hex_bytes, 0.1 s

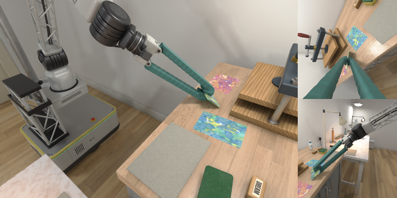R 198 385 531, 76 64 6, -64 77 -5, 2. Camera 1271, -3 61 79, 100 4 0

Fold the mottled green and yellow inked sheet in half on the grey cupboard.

8057FB8048087FD80CC79
